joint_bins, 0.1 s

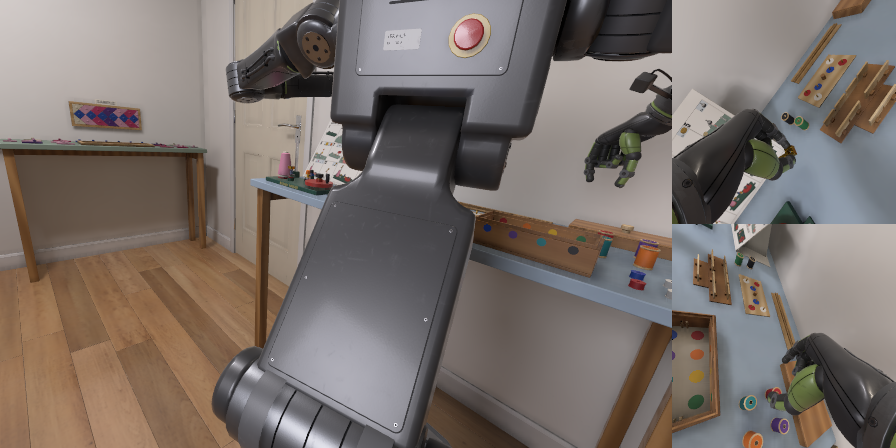R joints 114 98 -117 132 86 -53 -1, 347 -312 964, 0 0 -100, 81 58 0, 33, tips 16 14 124, 15 80 125, 6 44 74, -10 40 66, -21 40 59. L joints 44 71 -46 121 73 -60 6, 433 256 944, 2 2 -100, -79 61 0, 3, tips 16 -34 124, 17 -59 126, 7 -45 63, -10 -43 56, -22 -42 51. Torso joints 424. Base. Camera -509 -123 1005, 85 44 -28, 48 -87 9

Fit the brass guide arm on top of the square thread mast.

128 128 128 128 128 128 128 88 128 128 128 128 128 128 128 128 128 128 128 128 128 128 128 127 134 131 127 121 126 147 0 128 128 128 128 128 128 128 128 128 128 128 128 128 128 128 128 128 128 128
